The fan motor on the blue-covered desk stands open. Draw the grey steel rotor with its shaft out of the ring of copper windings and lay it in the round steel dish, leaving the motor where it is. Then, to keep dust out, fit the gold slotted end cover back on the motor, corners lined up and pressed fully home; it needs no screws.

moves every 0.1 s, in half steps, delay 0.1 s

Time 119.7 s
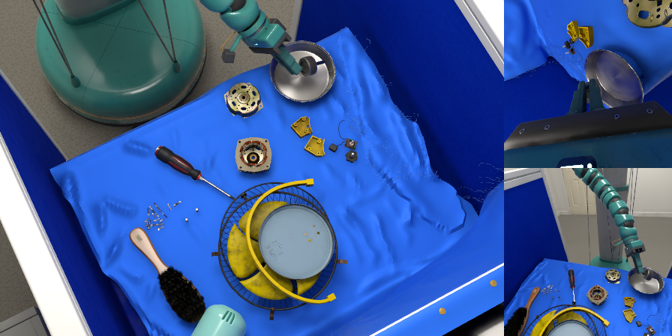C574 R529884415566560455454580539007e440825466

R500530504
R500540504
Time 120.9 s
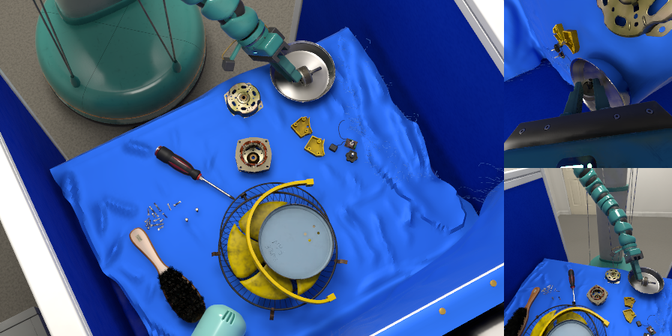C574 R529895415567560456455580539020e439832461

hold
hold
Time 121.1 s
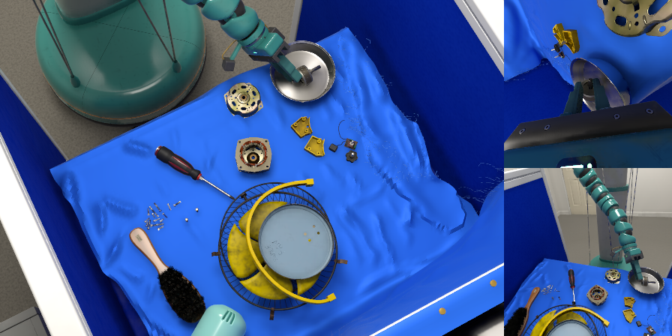C574 R529895415567560456455580539020e439832461

R498498504
R490490507
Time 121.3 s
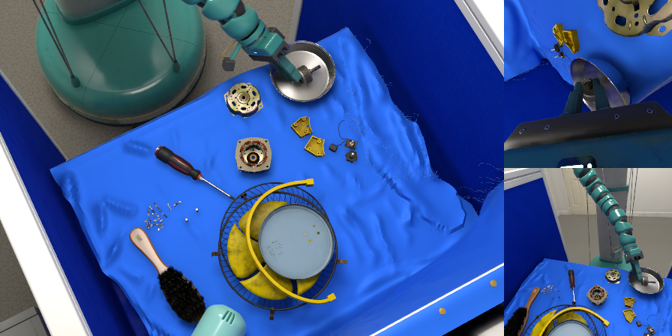C574 R529895415567560456455580539020e440832461

R483482513500500502504
R477464515496498504500
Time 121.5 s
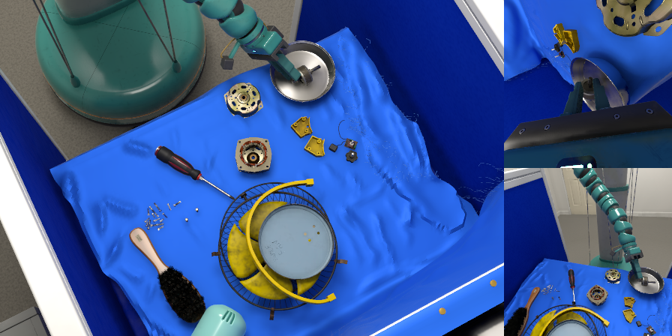C574 R528894416567560456454580539020e439832462

R473452514492494506514e485476555
R474446506487490509500
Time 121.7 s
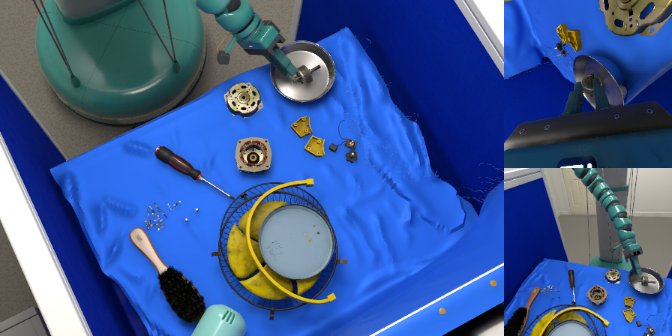C574 R526889417566560455453580538020e437830467

R476452497481486513524
R478472495477484517500
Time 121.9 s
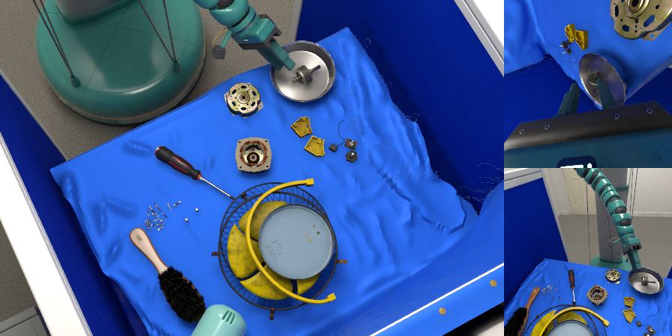C574 R523884418566561456448579532043e436826473

R476490495475482517510
R476502497475480519500
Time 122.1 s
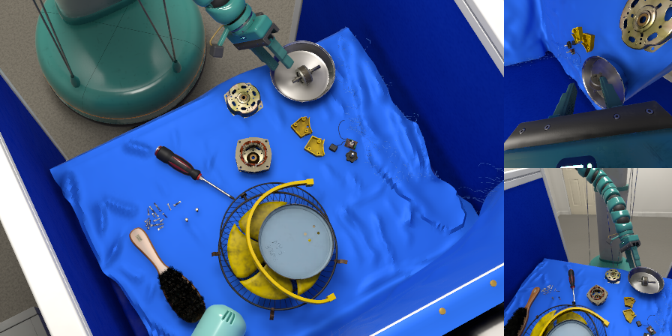C574 R521882417565561455442578522053e436824476

R476504495475480519510
R476502493473480518500
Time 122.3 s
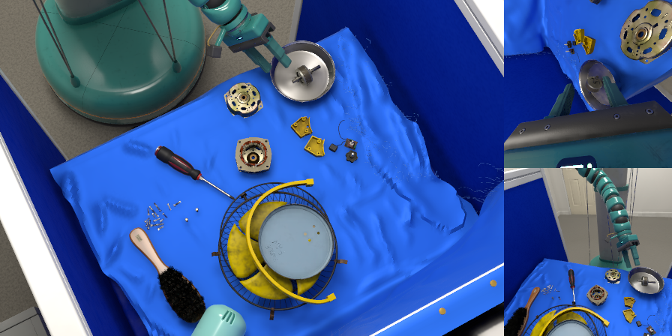C574 R518882417564561454435576510063e435825477

R478502493475480519510
R478504495475480519500
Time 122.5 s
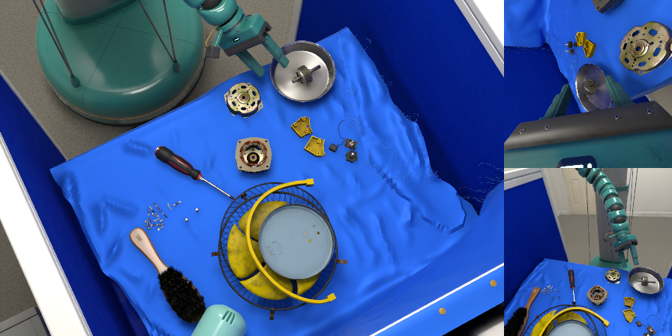C574 R516883416564561453430572498073e433826478

R476504493475480519510
R476504495475480519500
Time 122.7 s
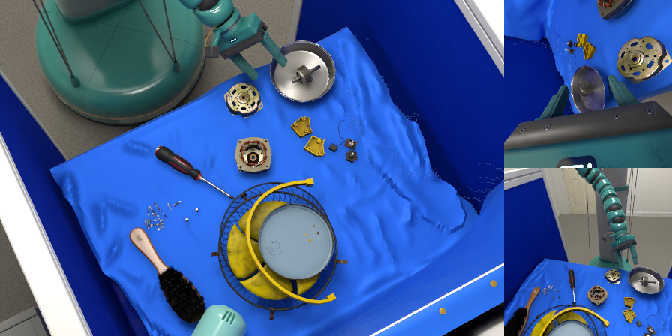C574 R514883415563561453426566487083e431828478

R476506495475480521510e484512505
R478506495475480521500e484512503
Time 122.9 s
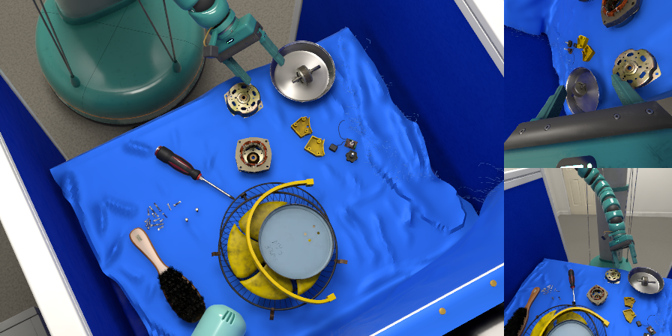C574 R511884414563561452423559475093e429830478

R478504493475482519510e480514501
R478502493475482517500e476516499
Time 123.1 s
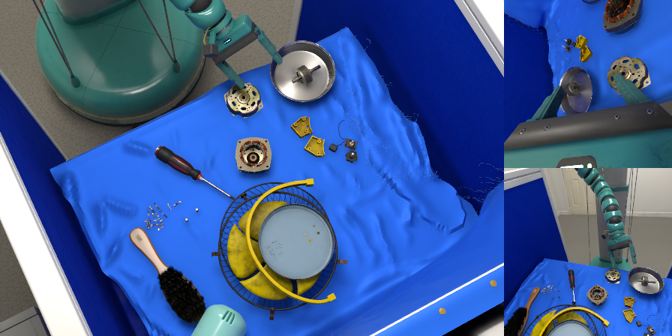C574 R510884414562561451422553467094e427831478

R478502493475480519506e474518497
R476506495475480519500e474520495
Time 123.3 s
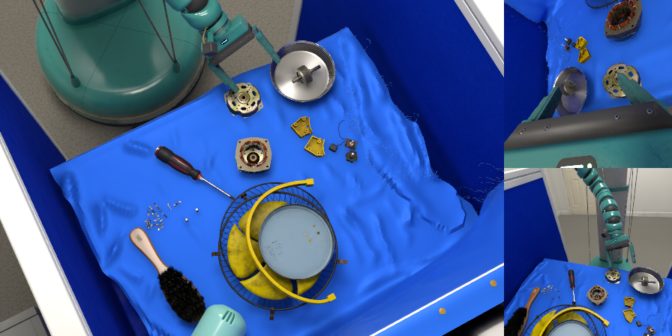C574 R507885412562561450422542455110e425833478

R476510495475480519500
R474514495475480519500
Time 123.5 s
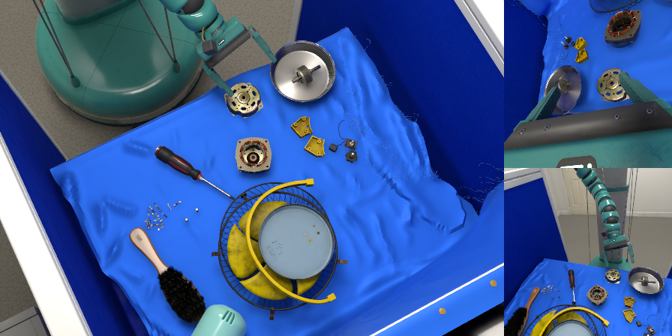C574 R504885412561560449423533445110e422835477

R474514493475480519500e461526478
R474516493475482519500e458528470
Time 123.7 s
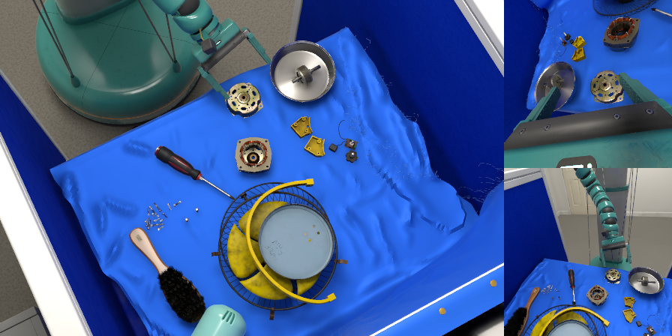C574 R502887411561560448425522437110e419837476

R476514493477482517500e460524470
R480512495481484515500e469516476
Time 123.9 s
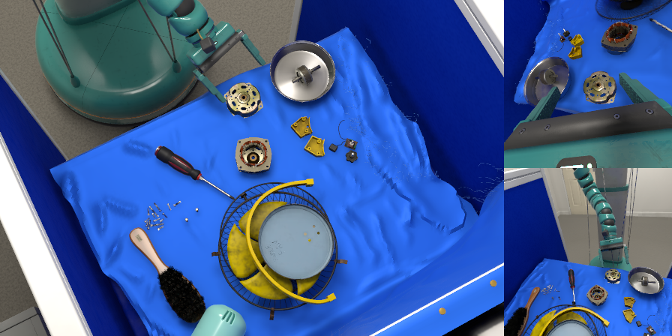C574 R499889410561559447429511431110e414840473

R484510495485488511500e475510481
R492506498492494508500e487506487
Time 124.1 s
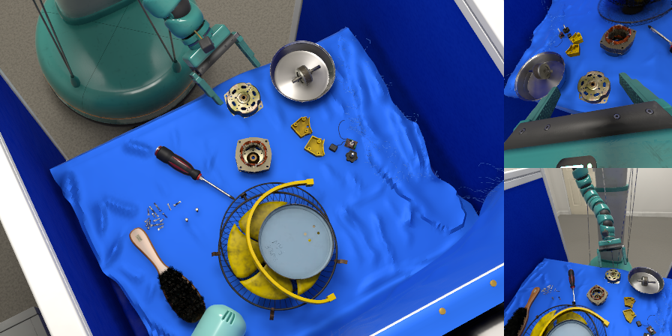C574 R497890409561558447433503426110e410842470

R498502502496498502500e494502496
Re498500500
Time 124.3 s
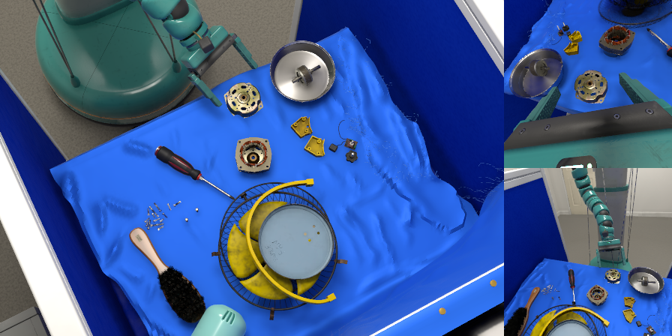C574 R496891409561558446434500425110e409842469

R500498502500500500500
hold
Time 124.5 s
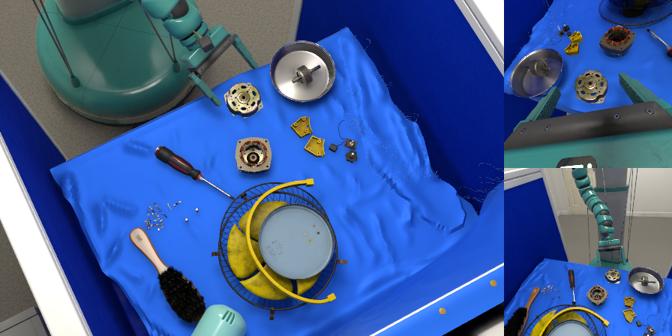C574 R496891409561558446434500425110e408842469

hold
hold
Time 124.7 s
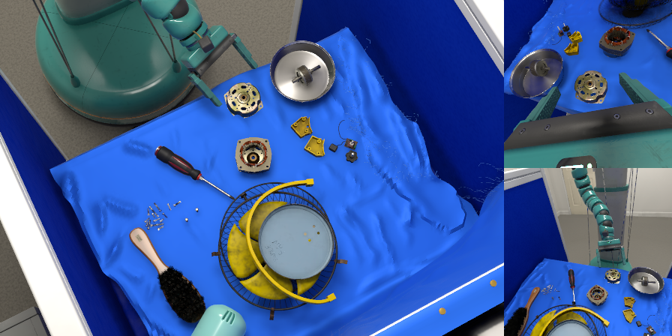C574 R496890409561558446434500425110e408842468

R508516494500500500490
R517532487500500500486
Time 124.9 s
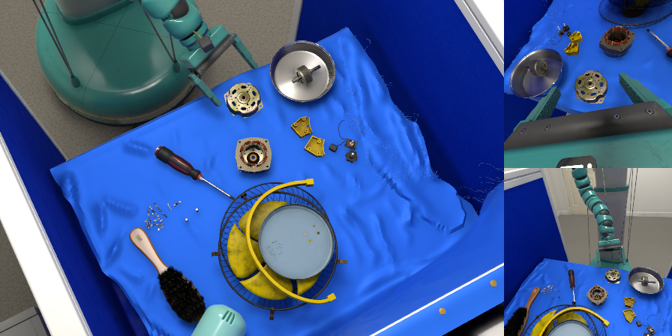C574 R496891409561558446434500425110e408842468

R521540481
R519546481
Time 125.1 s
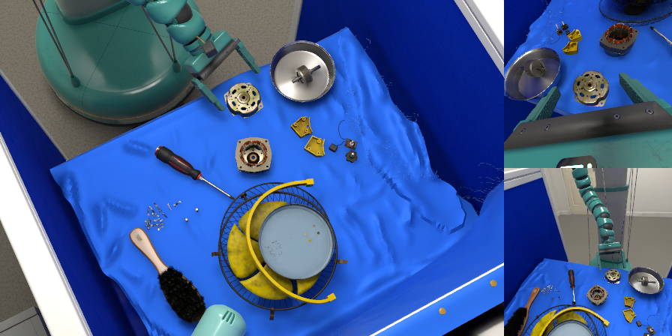C574 R499895407561558446434500425110e411843467

R515538485
R506526492
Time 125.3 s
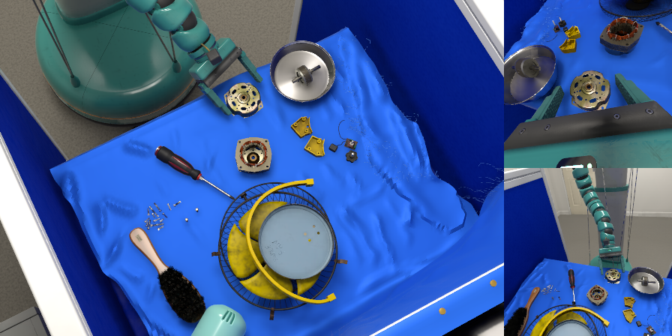C574 R501900405561558446434500425096e414843465

R504512500
hold
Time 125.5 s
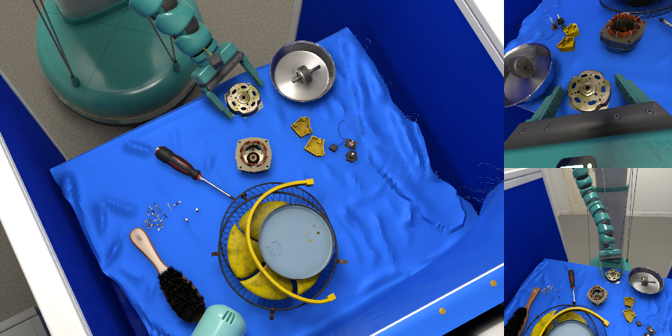C574 R501902404561558446434500425096e416843463

hold
R498500502500500500460
R500500502500500500460
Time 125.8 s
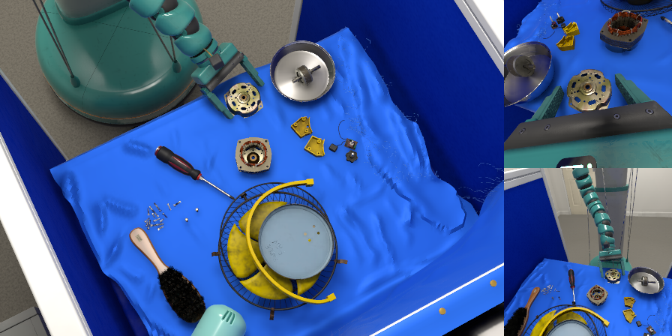C574 R501902404561558446434500425096e417843463

R500500502500500500460
hold
R500498502500500500460
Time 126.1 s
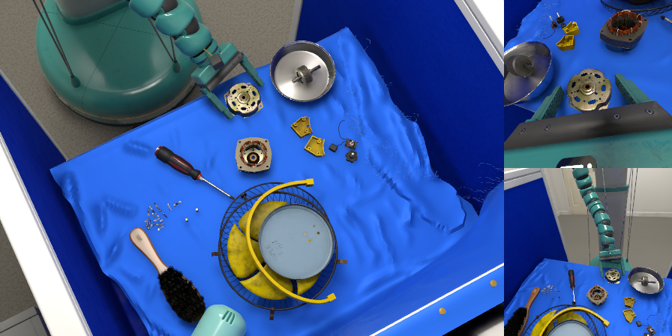C574 R501902404561558446434500425090e417843463

R500498502500500500490
R500498502500500500490
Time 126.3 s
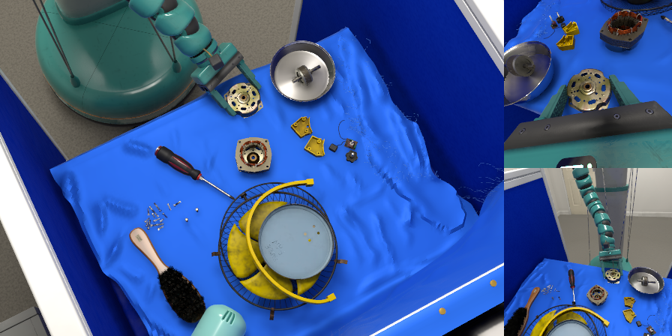C574 R501902404561558446434500425076e417843463

R500498502500500500490
hold
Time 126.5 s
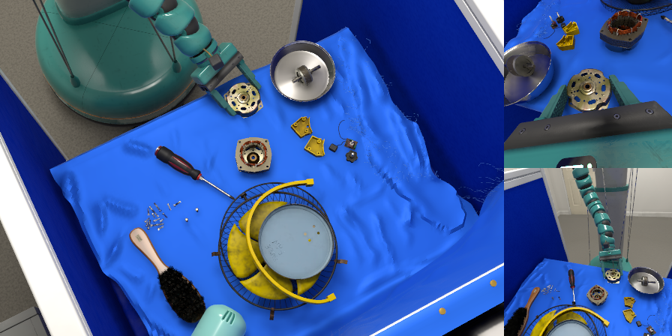C574 R501902404561558446434500425076e417843463

hold
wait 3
R500478500500502500500
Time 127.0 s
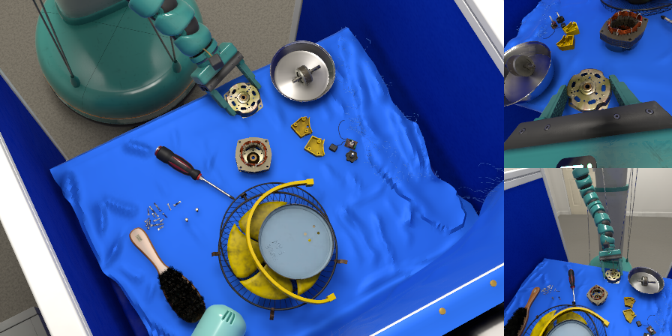C574 R501902404561558447434500425076e417843463

R500456496500504502500
R503440484502508502500
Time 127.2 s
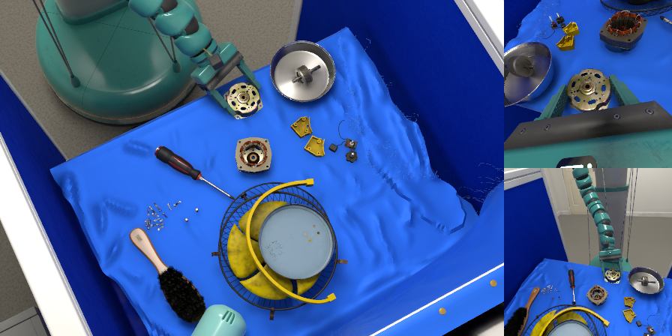C574 R501901404561558446433501425076e416843463

R506434466504516502500e524478497
R511444443506524504500e549470481
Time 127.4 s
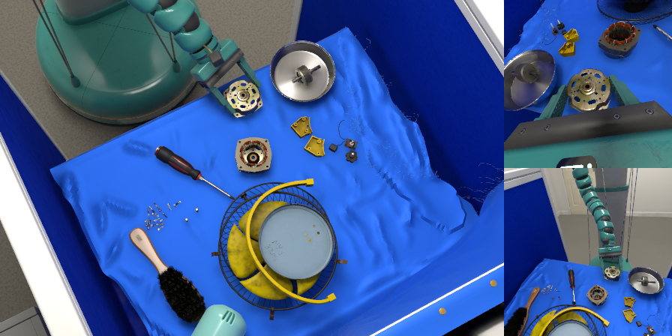C574 R501895403559559445432500427076e416842463

R515458419508530506500e567464458
R515476407510532509500e578460438
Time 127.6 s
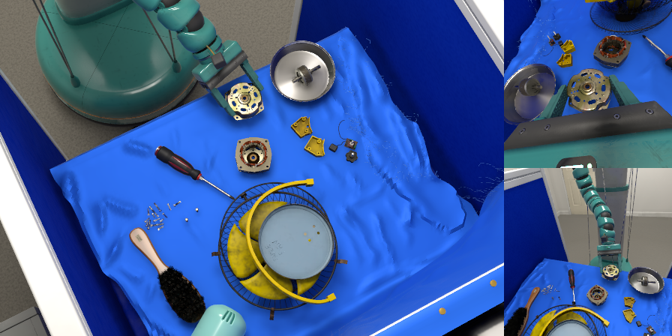C574 R502889397554561442426501433076e420839462

R516488403512534509500
R511500412512532509500
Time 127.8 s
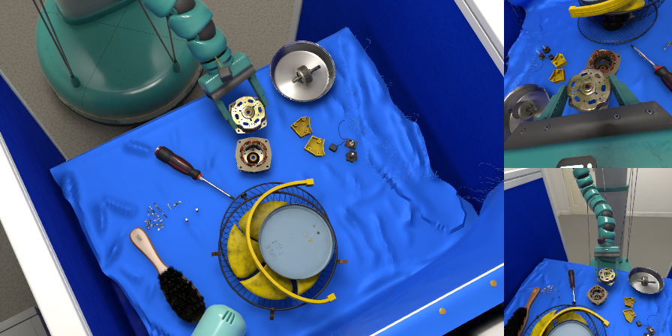C574 R504886387545564438419501442076e428835455

R510502422510526507500
R505506444508520504500
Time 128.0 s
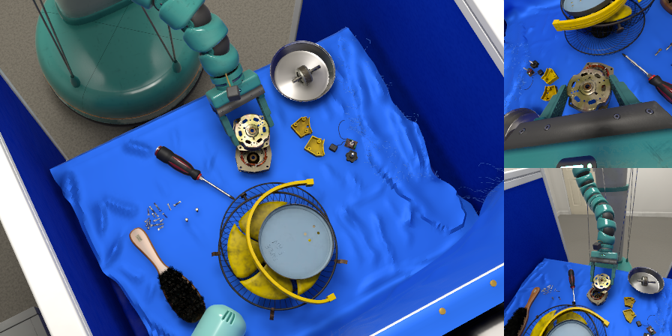C574 R505887377536568436412501452076e437830447

R502508466506512502500
R501506488504506502500
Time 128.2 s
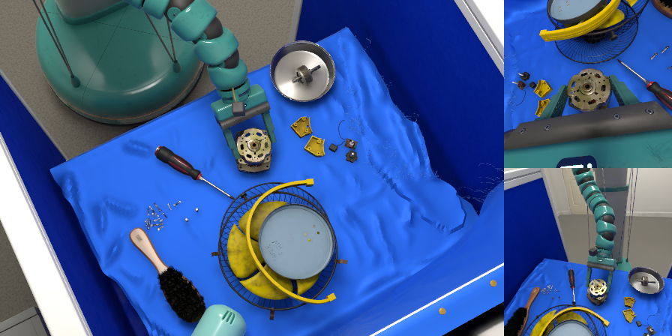C574 R506887371531570435410500457076e442826441

hold
R500498502500500500500
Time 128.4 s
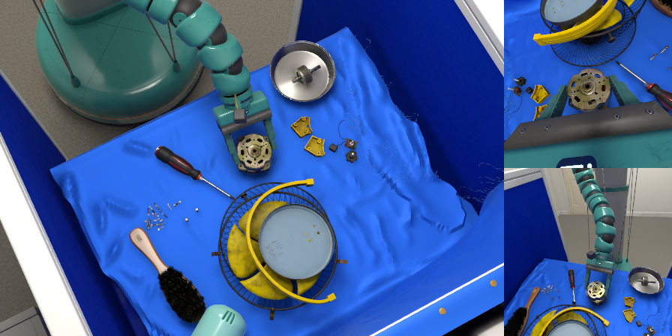C574 R506888368528571435408500461076e444824439

hold
hold
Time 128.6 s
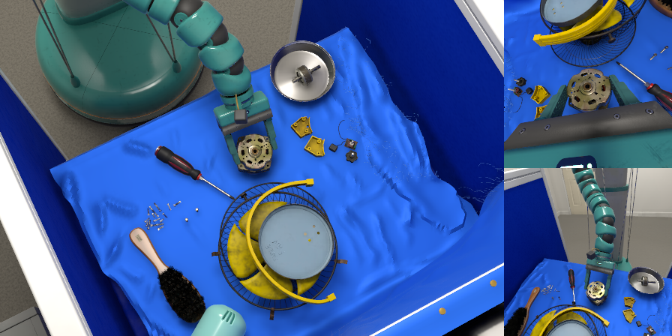C574 R506888368527571436408500461076e444824438

R502502502
R502506504
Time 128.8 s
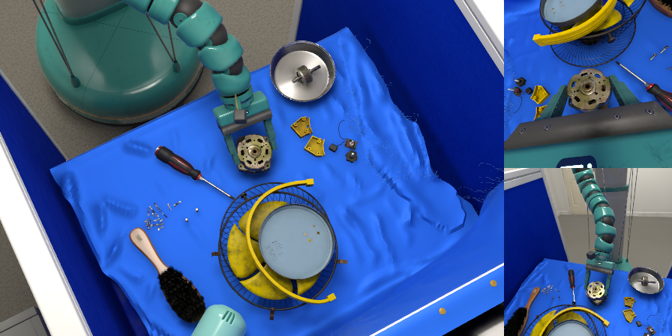C574 R506888368527571436408500461076e444824438

R500508504
R498506506498500500500
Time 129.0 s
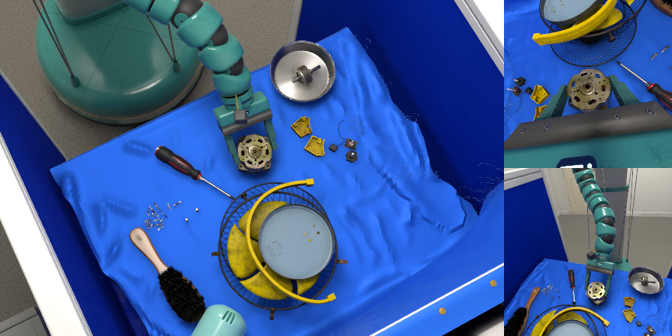C574 R507889368527571436408500461076e445824438

R498504506494500498500
R498504506492500496500
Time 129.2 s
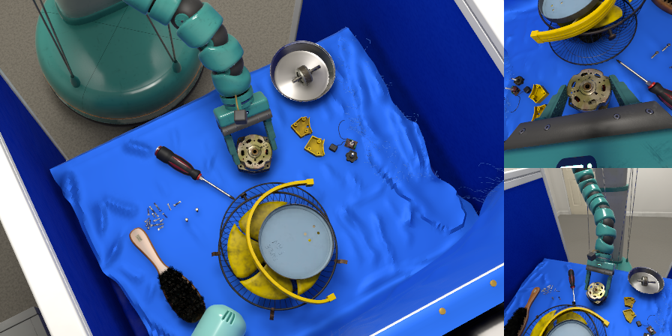C574 R506890368527571435408500461076e445825439

R500502506488500495500
R500502504486500495500
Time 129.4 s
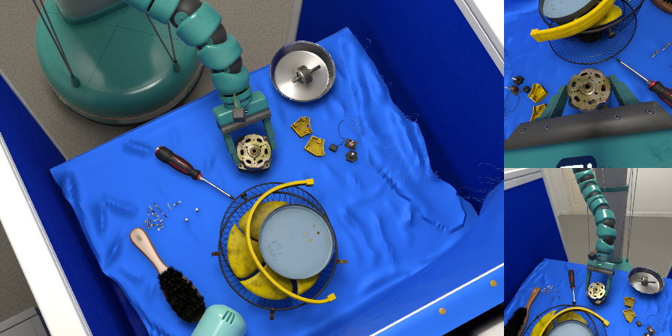C574 R506891369528569433408500461076e444826440

R500502504484500495500
R498504502486500495500
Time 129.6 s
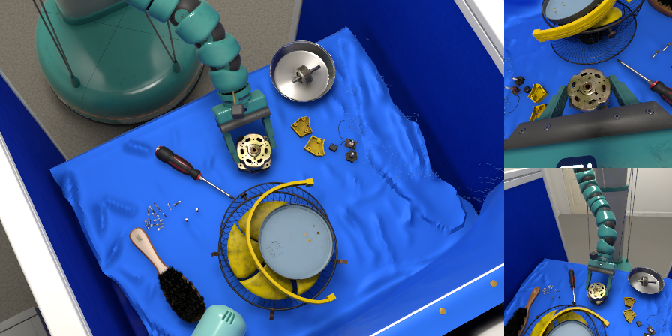C574 R506891369530565430408500461076e443827441

R500504504488500495500
R500502502
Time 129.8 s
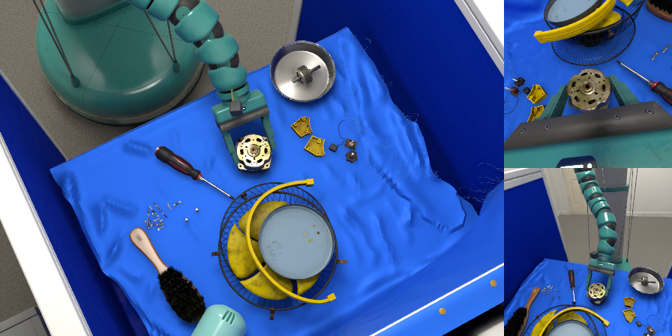C574 R506892369531561427408500461076e443828442

R502498502498500498500
hold
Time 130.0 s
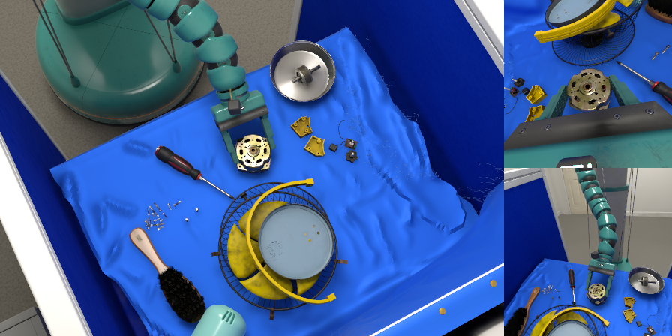C574 R506892369532558425408500461076e443829443

hold
R500500502
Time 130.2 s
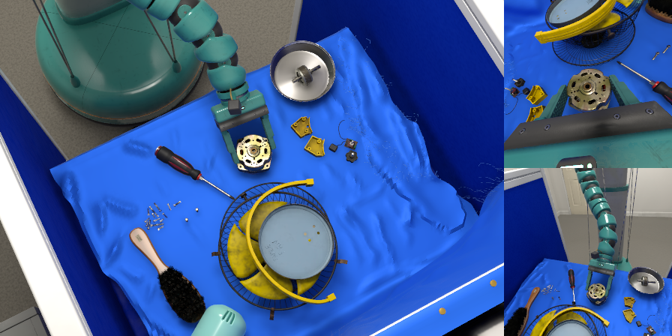C574 R506892369532558425408500461076e443829443

R500502502
R500506502
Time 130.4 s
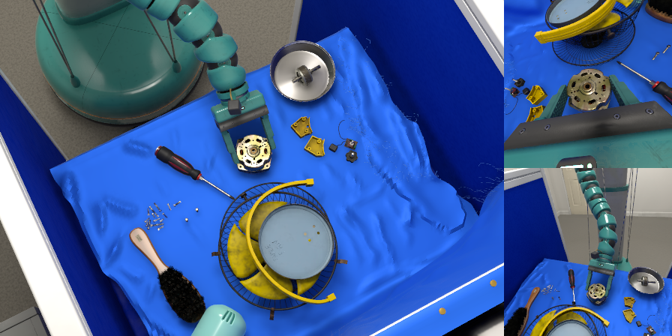C574 R506892369532558425408500461076e443829443

R500512502502500502500
R498518502
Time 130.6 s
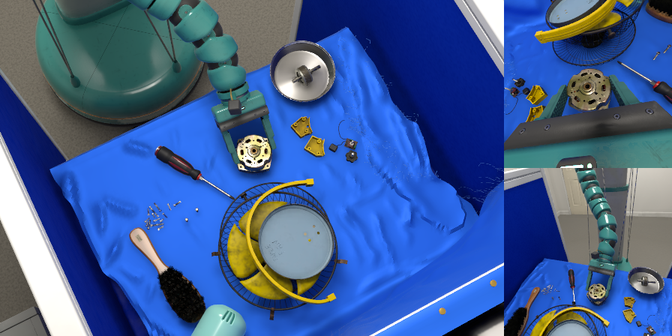C574 R506893369532558425408500461076e444829443

R496522502504500502500
R496524502
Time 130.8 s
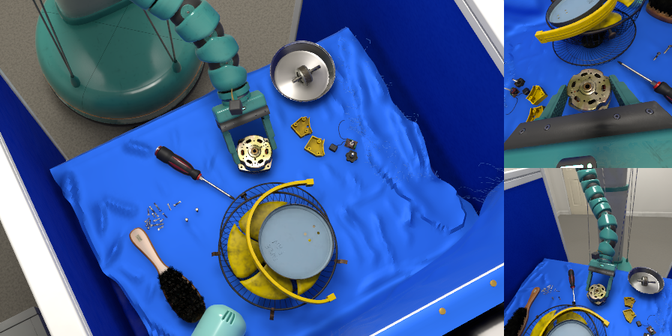C574 R507893369532558425408500461076e445827442

hold
hold
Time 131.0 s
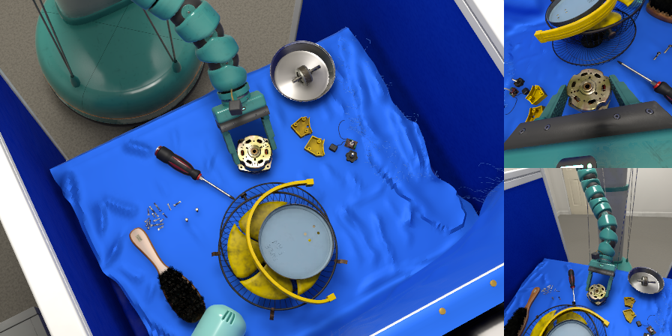C574 R506893369532558425408500461076e446827442

hold
R496516504
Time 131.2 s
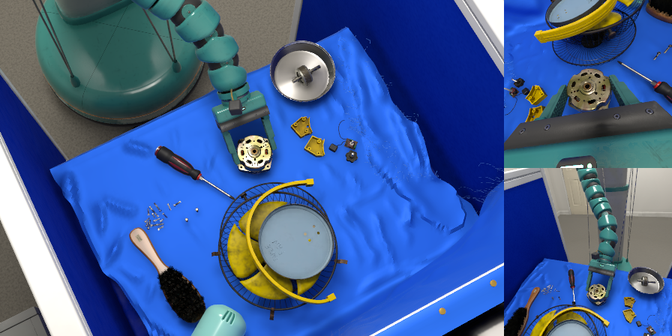C574 R507893369532558425408500461076e446827442

R496510504504498500500
R498504504502498500500
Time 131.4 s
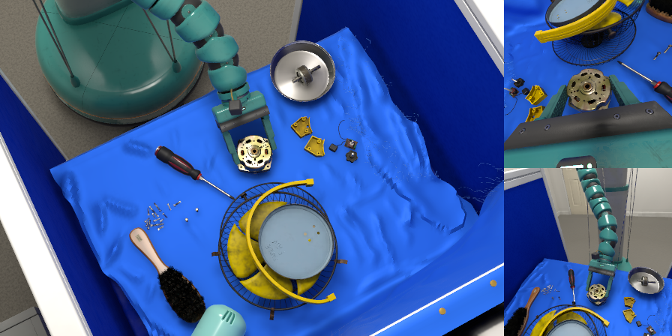C574 R506893369532558425408500461076e445828442

R498500504500500502520
R498498504
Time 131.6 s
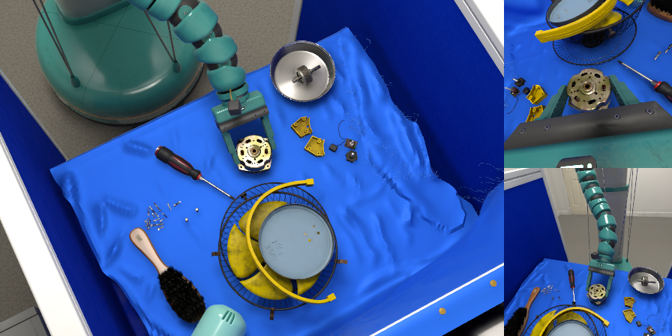C574 R506893369533558425408501460076e444829443

hold
hold
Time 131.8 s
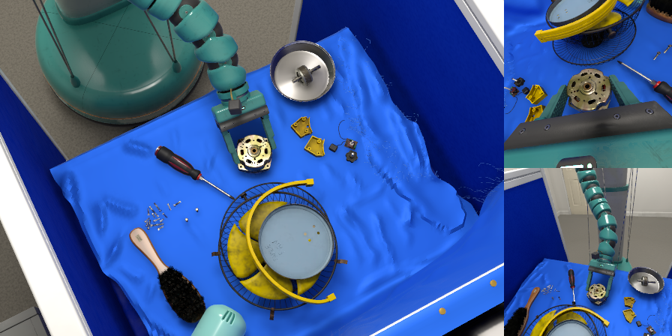C574 R506893369532558425408500461077e444829443

hold
hold
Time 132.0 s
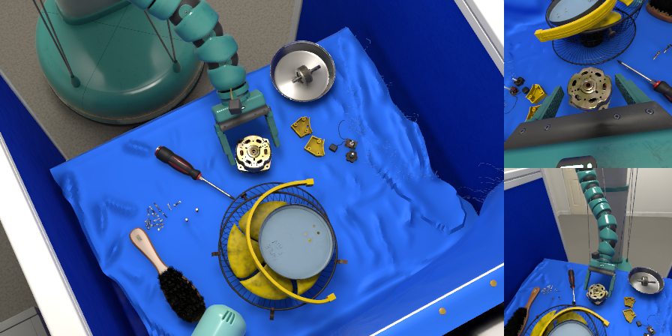C574 R506893369532558425408500461096e444829443

R498496502500500500503
R498486504
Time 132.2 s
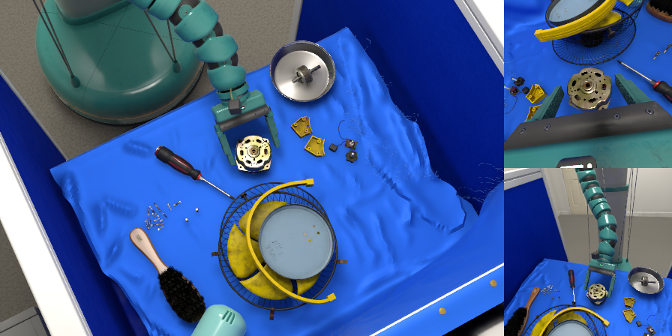C574 R506893369532558425408500461096e444829443

R498472508500500498506
R495458518
